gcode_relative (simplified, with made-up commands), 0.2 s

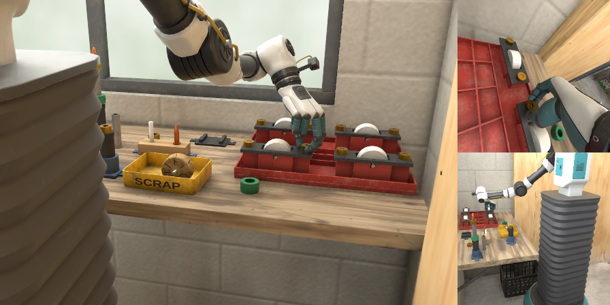R 443 -490 80, 0 0 -100, -77 -64 0, 18, tips 13 30 124, 24 64 125, 6 63 125, -10 43 56, -22 42 51. Base. Camera -547 -434 406, 93 12 -34, 13 -99 1

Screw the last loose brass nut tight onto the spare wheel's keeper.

G91 G1 X0.3 Y-0.1 Z0.4 A0.2 B-0.2 C0.9 S3.2
M100 (thumb) -2.3 -6.0 2.0
M100 (index) -0.1 2.5 1.0
M100 (middle) 0.1 2.3 1.1
